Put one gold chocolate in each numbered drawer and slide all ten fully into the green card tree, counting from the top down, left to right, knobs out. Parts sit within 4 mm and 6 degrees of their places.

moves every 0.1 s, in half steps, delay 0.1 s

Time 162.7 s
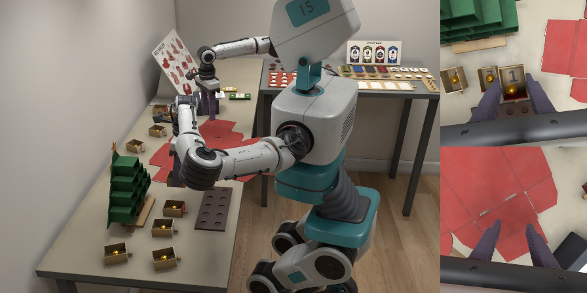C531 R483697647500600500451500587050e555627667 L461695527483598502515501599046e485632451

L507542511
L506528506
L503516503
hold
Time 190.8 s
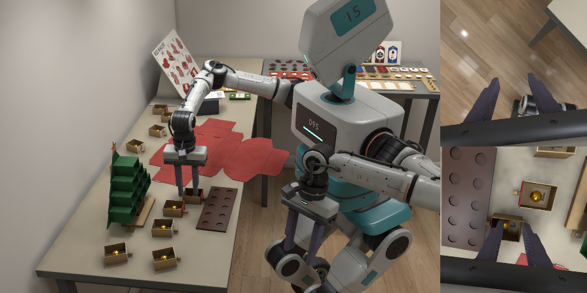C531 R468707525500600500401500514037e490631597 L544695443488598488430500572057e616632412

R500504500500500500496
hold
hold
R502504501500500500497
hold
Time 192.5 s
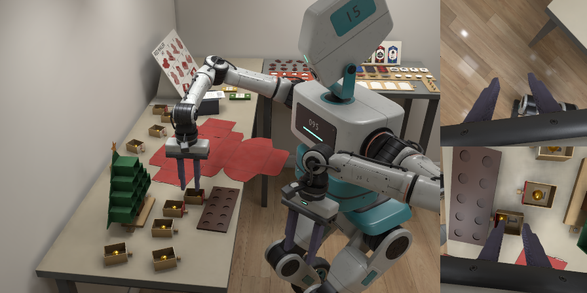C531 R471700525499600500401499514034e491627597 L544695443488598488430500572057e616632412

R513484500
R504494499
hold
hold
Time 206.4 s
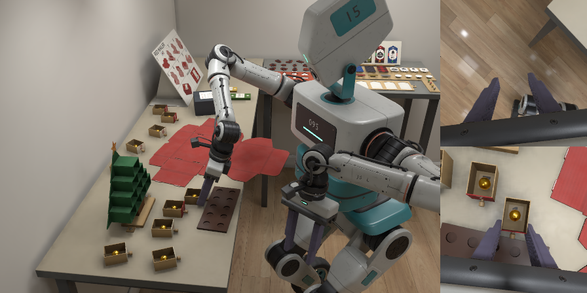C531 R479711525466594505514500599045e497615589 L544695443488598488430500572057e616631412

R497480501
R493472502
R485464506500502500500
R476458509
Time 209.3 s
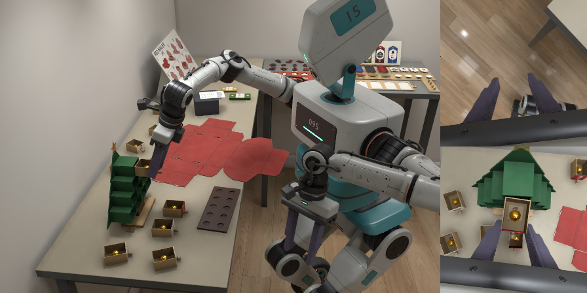C531 R446671508466594507523501597046e503614570 L544695443488598488430500572057e616631412

R491500497
hold
R496500499
hold
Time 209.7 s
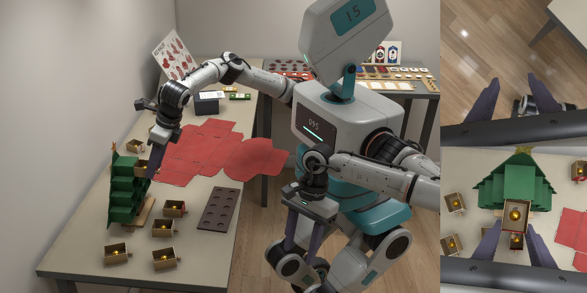C531 R445671507467594507523501597046e503615568 L544695443488598488430500572057e616631412

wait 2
R493500502500496500500
R487500506500492500500
R480500508500490500500
R478500509500490500500
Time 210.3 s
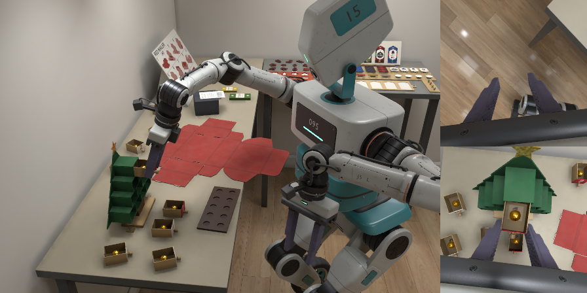C531 R444671508466594507521500598046e502615569 L544695443488598488430500572057e616631412

R477500507500492500500
R477500505502494501500
R484500503
R491500501500500500510
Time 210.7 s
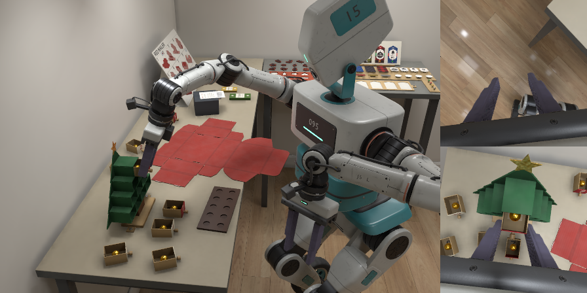C531 R439671510466594505514500599046e501617569 L544695443488598488430500572057e616631412

hold
hold
hold
R503500499
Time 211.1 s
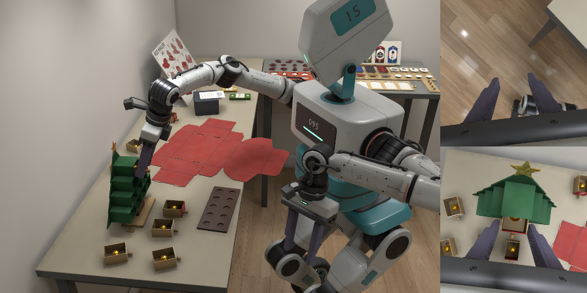C531 R437671510466594505514500599056e501618569 L544695443488598488430500572057e616631412

R520500496
R541500497
R547500505
R539502515e501476534
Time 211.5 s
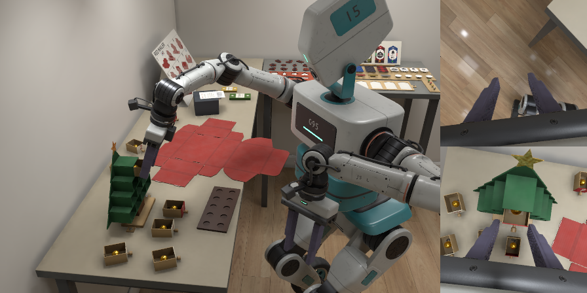C531 R442671509466594505514500599056e501616571 L544695443488598488430500572057e616631412

R525504525
R514506534
R505504529
R498502518
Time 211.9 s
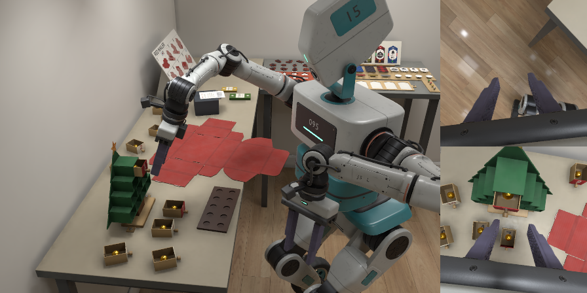C531 R448672514466594505514500599056e501612580 L544695443488598488430500572057e616631412

R493500508
R491500503
R491500501
R494500500
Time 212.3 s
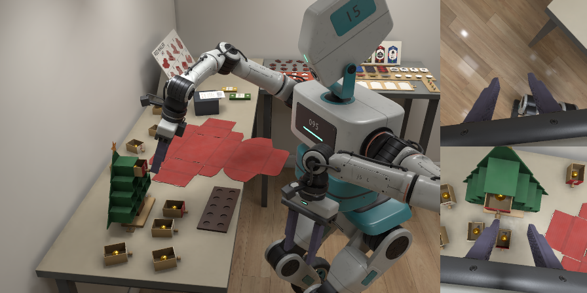C531 R447672517466594505514500599056e500612582 L544695443488598488430500572057e616631412

R491500501
R489500502
R487502502
R487502502
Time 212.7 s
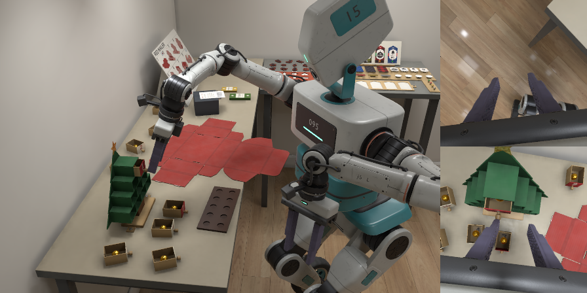C531 R445672517466594505514500599056e500613582 L544695443488598488430500572057e616631412

R485500501
R485498501
R489500502
R491500501
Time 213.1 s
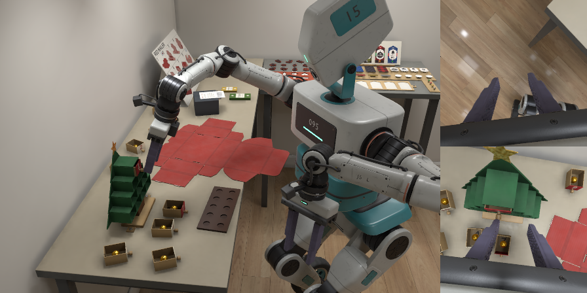C531 R442672517466594505514500599056e499614581 L544695443488598488430500572057e616631412

R493500502
hold
R506496500
R518492504
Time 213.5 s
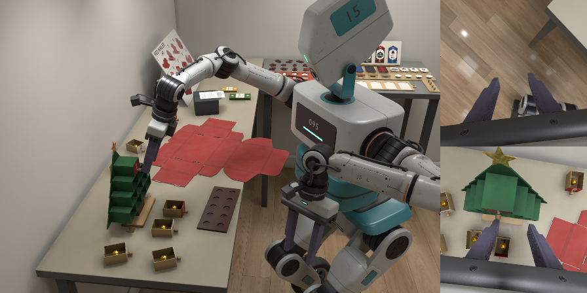C531 R440672518466594505514500599056e499614580 L544695443488598488430500572057e616631412

R525490525500504500500e506478532
R524492553500508500500e507474555
R520498579500510500500e503480577
R512506597500514500500e502488589
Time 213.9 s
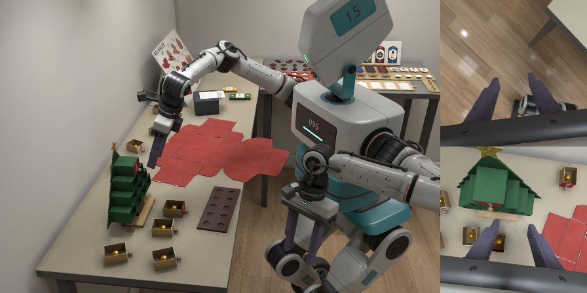C531 R445671523466594506517500599056e500610587 L544695443488598488430500572057e616632412

R497518602501516498500e500500587
R483528602501516498500e498510575
R469534597501514498500e497518564
R462536593500514500500
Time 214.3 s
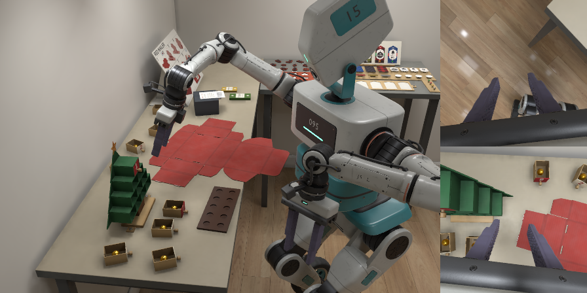C531 R444674545467594509528500596056e500610606 L544695443488598488430500572057e616631412

R460538592502514501500
R461538590502514501500
R460534592500514500500e495540551
R460532594500516500500
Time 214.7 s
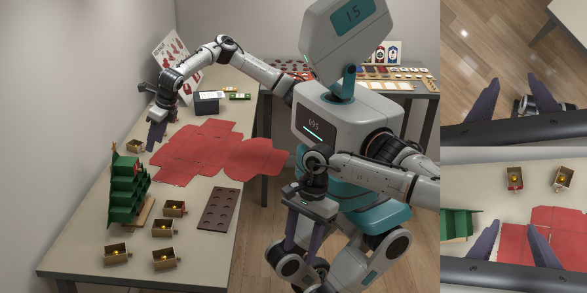C531 R436682565468594513538500593056e499616619 L544695443488598488430500572057e616631412

R460530594500516500500
R460530592502514501500
R460530592502512501500e501536534
R462530588500512500500
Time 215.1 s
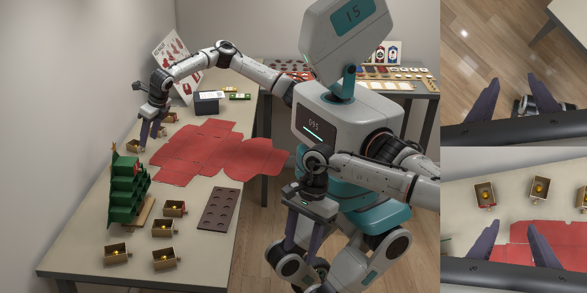C531 R427689586470594516548500588056e500624629 L544695443488598488430500572057e616632412

R466528575500512500500
R473526556501510503500
R482528536
R487524519500502500500
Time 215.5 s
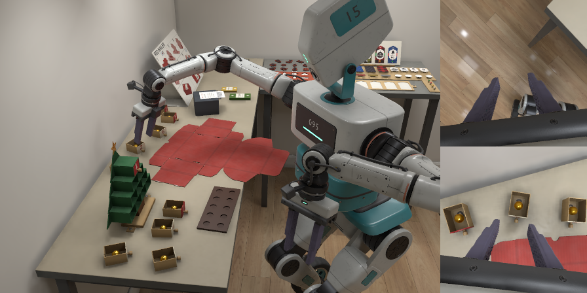C531 R420695602471594519555500584056e500630634 L544695443488598488430500572057e616632412

R494516506
hold
hold
R500498500
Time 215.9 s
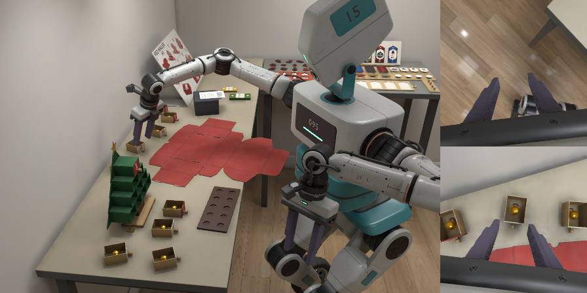C531 R418699604472594519556500583056e499632634 L544695443488598488430500572057e616632412

hold
hold
R497512503
R494524506
R489540509
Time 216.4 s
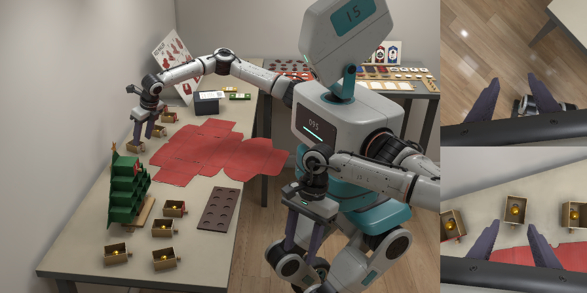C531 R418701605471594519556500583056e499632634 L544695443488598488430500572057e616632412

R486546510500500500497
R487542508
R490528505e496504494
R495514503
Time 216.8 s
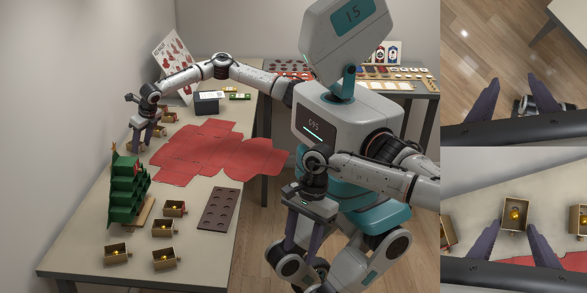C531 R415709607472594519556500583055e498636633 L544695443488598488430500572057e616632412

R499506502500500500497
hold
R500500500500500500497
hold
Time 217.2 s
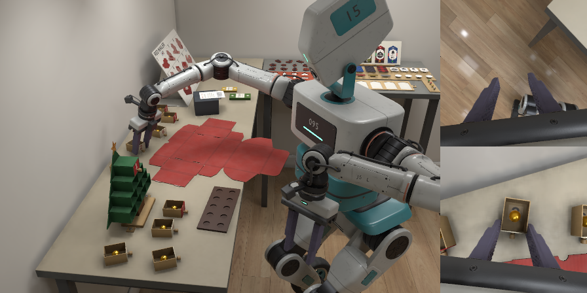C531 R414711607472594519556500583047e497636633 L544695443488598488430500572057e616631412

R500500500500500500497
R500500500
hold
R500494500
R500486500
R506478489500498500500
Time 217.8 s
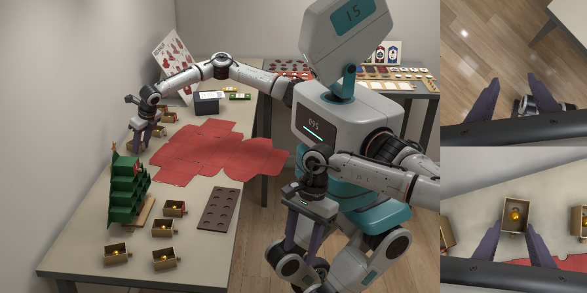C531 R414710607472594519556500583046e497636633 L544695443488598488430500572057e616631412

R517478474501496503500
R531476453501496503500
R545474431501494503500
R554472415501492503500e502474488
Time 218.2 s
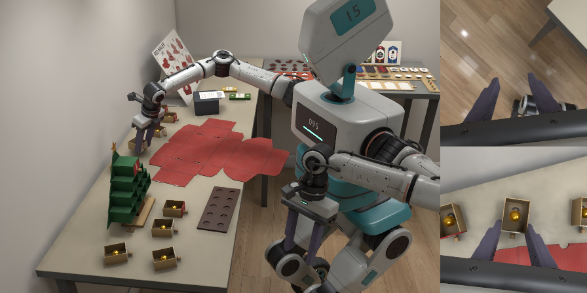C531 R419705600470593519553500585046e498634633 L544695443488598488430500572057e616631412

R560474410501490503500e500470481
R560474410502490501500
R560476409500492500500
R560474409499492502500
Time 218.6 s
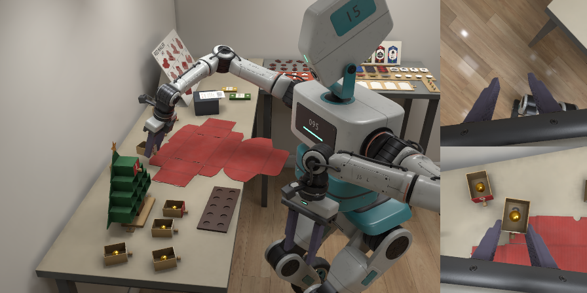C531 R432699580466592518547500588046e498628630 L544695443488598488430500572057e616631412

R559474408501490503500e493472458
R558474410501490503500e494466449
R560472409501492503500e495468446
R560470410499492502500e497472440
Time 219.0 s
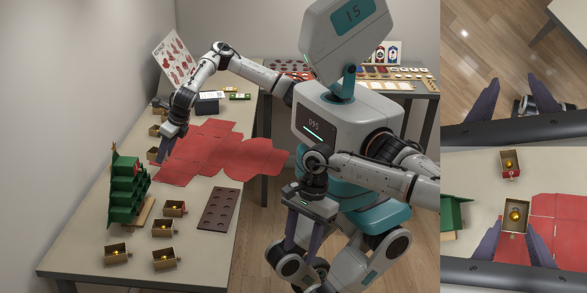C531 R445693560463591516541501591046e497622620 L544695443488598488430500572057e616631412

R558470410500490500500e498474436
R549472405501490503500e500476426
R535472398501490503500e501480416
R515476393501490503500e502488408
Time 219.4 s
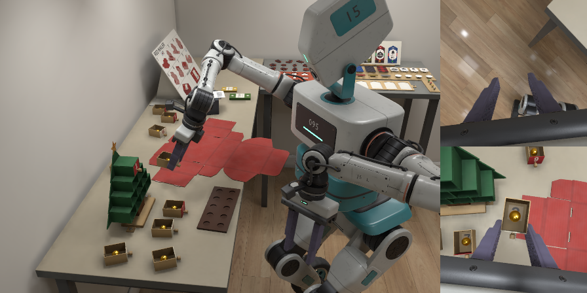C531 R457687540460590515535500594046e496616606 L544695443488598488430500572057e616631412

R497482391501490503500e504498402
R481486392501490503500e508508401
R470488395499490504500e512516403
R464490406499490504500e516520410
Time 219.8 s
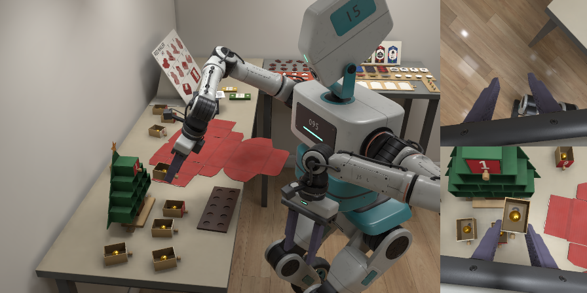C531 R456683516458590513528499596046e498615584 L544695443488598488430500572057e616631412

R463492422499492504500
R467494449
R470498477499496502500
R477498494499498502500
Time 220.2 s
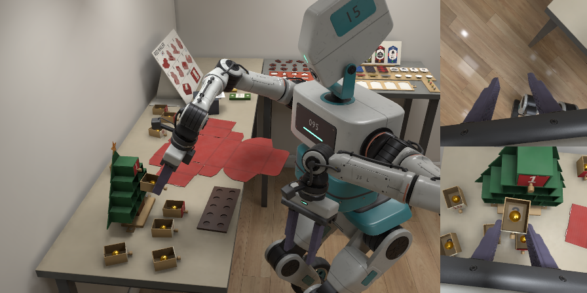C531 R449681501456589511524500597046e501620566 L544695443488598488430500572057e616632412

hold
hold
hold
hold
hold
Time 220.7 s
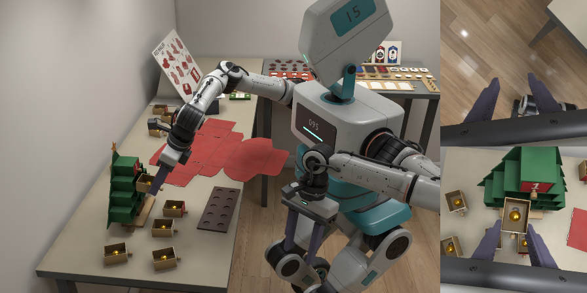C531 R447681501456589510523500597046e501621565 L544695443488598488430500572057e616632412

R497500501
hold
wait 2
R497498501
R494498504
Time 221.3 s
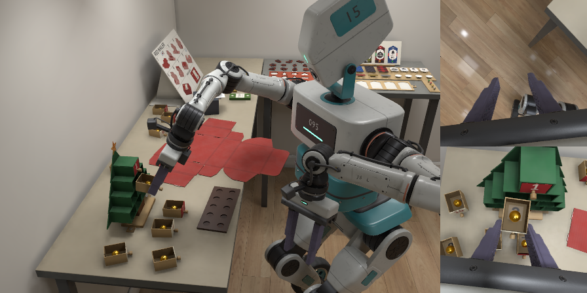C531 R447681501455589510523500597046e501621565 L544695443488598488430500572057e616632412

R491500501
R490504499
R491506497
R490506499500498500500
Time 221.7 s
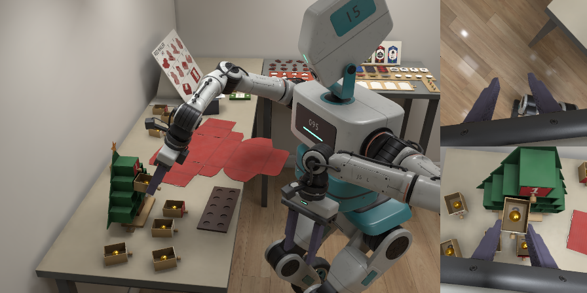C531 R445681501456589510523500597046e501622565 L544695443488598488430500572057e616632412

R489502502499496496500
R485494506497492491496
R482492509498490487509
R478492509498490487500
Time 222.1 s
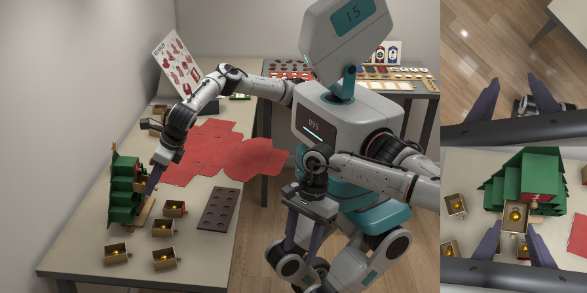C531 R442681502458591508520500598046e500623565 L544695443488598488430500572057e616632412

R477494505497492491500
R479496506500496494500
R484498503
R492500499500500500510
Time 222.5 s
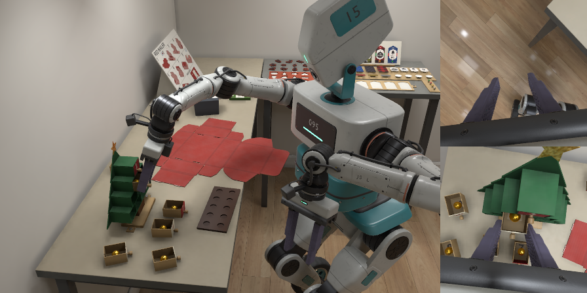C531 R438680504466594505514500599046e500626564 L544695443488598488430500572057e616632412

R496500501
R502500501
R522500497
R542500495
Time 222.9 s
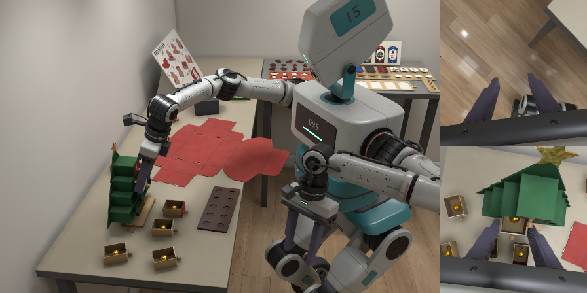C531 R437680504466594505515500599056e500627563 L544695443488598488430500572057e616632412

R545500505e495474534
R539502515
R527504526
R516506533
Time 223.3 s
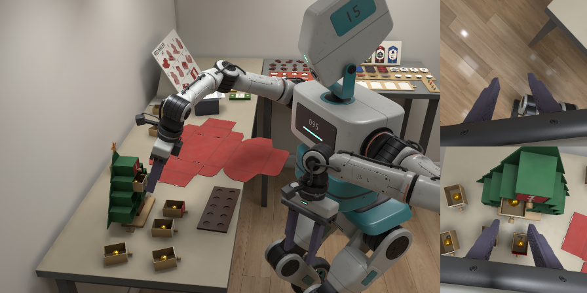C531 R445680505465594505514500599056e498622570 L544695443488598488430500572057e616631412

R503504528
R495502520
R489502509
R482502504
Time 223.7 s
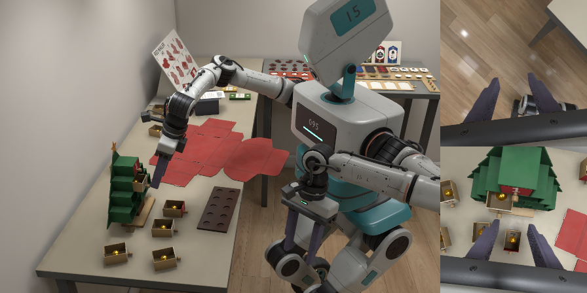C531 R447681510465594505515500599056e496621577 L544695443488598488430500572057e616631412

R478500503
R475500504
R478500503
R480500502
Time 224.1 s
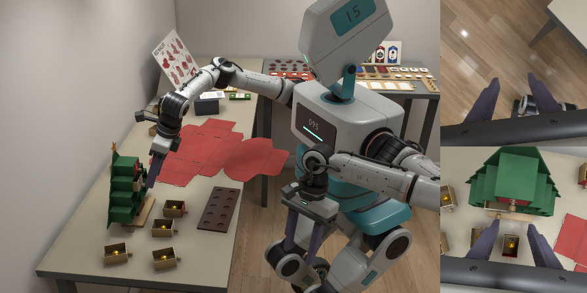C531 R442681511466594505515500599056e496622576 L544695443488598488430500572057e616631412

R487500502
hold
R504496499
R511494498
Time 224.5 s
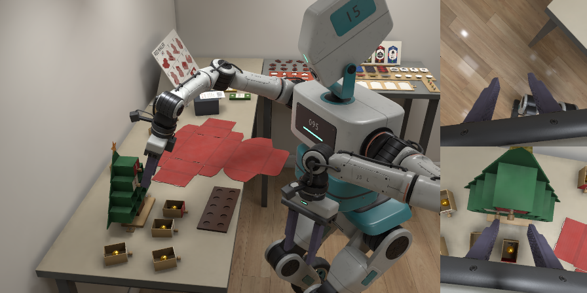C531 R439681512466594505514500599056e496623575 L544695443488598488430500572057e616631412

R516492497
R518494498
R511496499
hold
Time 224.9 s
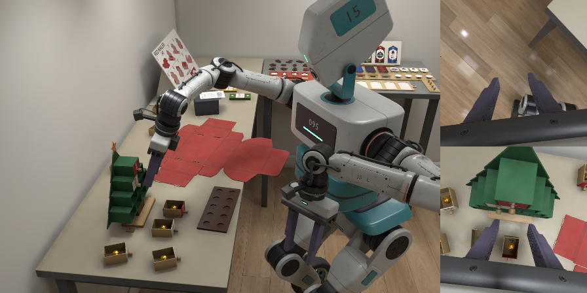C531 R443680511466594505515500599056e496622576 L544695443488598488430500572057e616631412

hold
hold
R501498504501498498500
R504492514501496496500
R509484530500494494500
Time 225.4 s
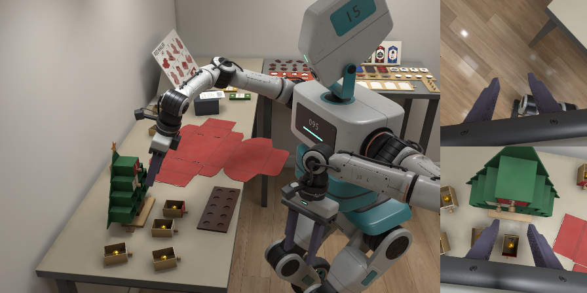C531 R443680512466594505514500599056e496622577 L544695443488598488430500572057e616631412

R514474545499490491500
R518466559499486489500
R527458570499482489500
R534452581499480489500
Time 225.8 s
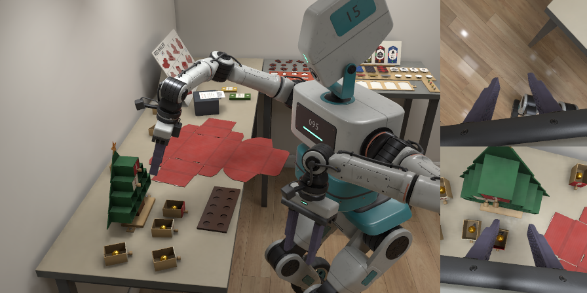C531 R446674521472596502506499600056e495619587 L544695443488598488430500572057e616631412

R539448589499476491500
R544446595498474493500
R549448599500474494500e516506603
R551452600499474496500
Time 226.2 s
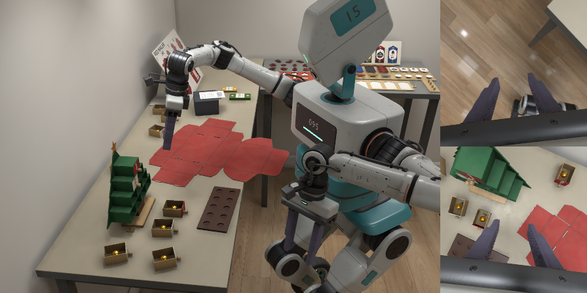C531 R454663540477597496489501599056e497617610 L544695443488598488430500572057e616632412

R550458595500474500500
R548464588501476503500
R545472579501480503500
R539482566501484503500
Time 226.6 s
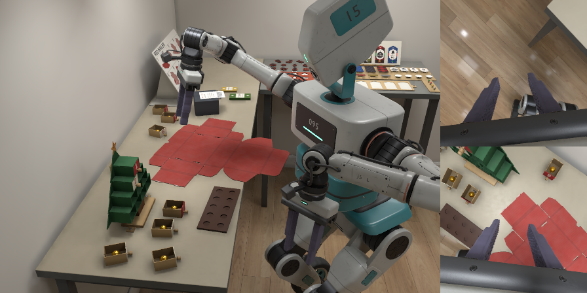C531 R465654560477597491470502595056e502620631 L544695443488598488430500572057e616631412

R530488550503486503500
R520492534502490501500
R511496516
R503500505
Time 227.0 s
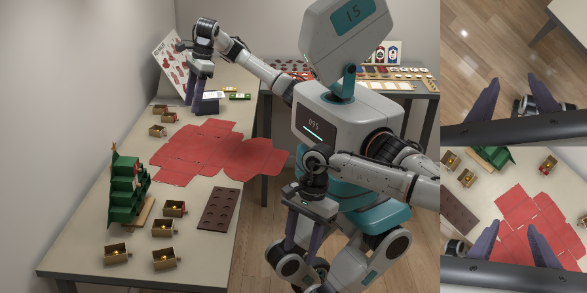C531 R471651572476596489460500592056e507623641 L544695443488598488430500572057e616631412

R500502500502500501500
hold
hold
hold
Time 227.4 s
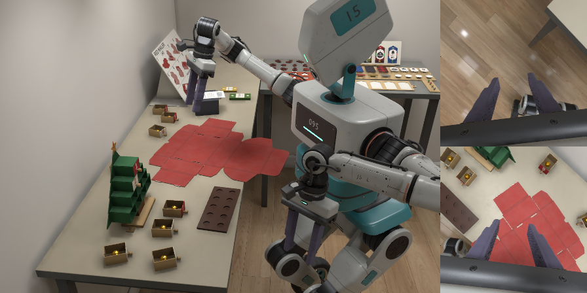C531 R472651572476597490459500591056e508623642 L544695443488598488430500572057e616631412

R495504515500502500500
R490512535500504500500
R481524563500508500500
R472532590499512502500
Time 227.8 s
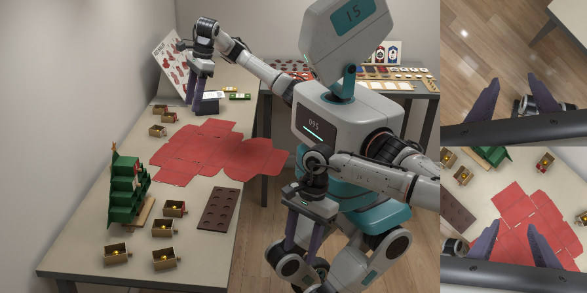C531 R471652576476597490461500592056e509625644 L544695443488598488430500572057e616631412

R469538605499514502500
R467540611499516502500
R464542612501516503500
R465540615501516503500
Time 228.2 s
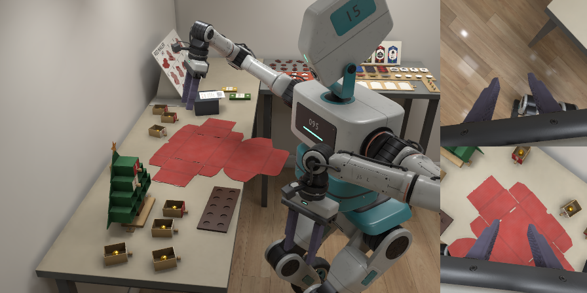C531 R464660598474596492470500595056e516636656 L544695443488598488430500572057e616631412

R465540615501516503500
R466540613501516504500
R466542613501516503500
R464540612501516503500
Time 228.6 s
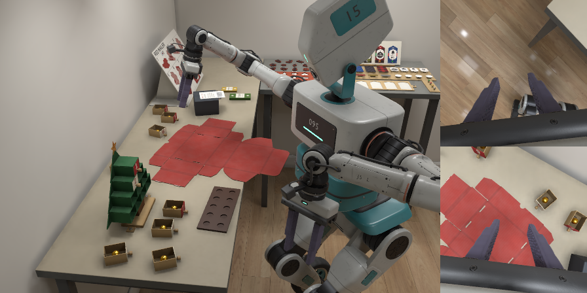C531 R456669623471596495482500598056e525646664 L544695443488598488430500572057e616631412

R464540612501516503500
R465540615501516504500
R465540615501516504500
R464540612501514504500
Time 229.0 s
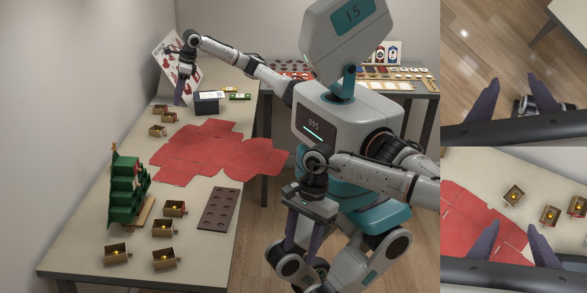C531 R449678647470595498493500600056e532651668 L544695443488598488430500572057e616631412

R462540612501514504500
R462540612501516503500
R464540608501516503500
R466540600503514505500
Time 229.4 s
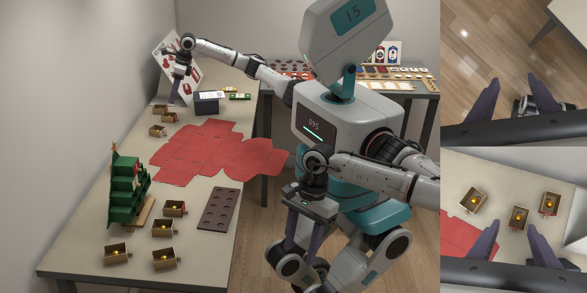C531 R441687673468595501504501600056e532651668 L544695443488598488430500572057e616631412

R470536583503512505500
R473532561501508503500
R478528535501504503500
R482526515
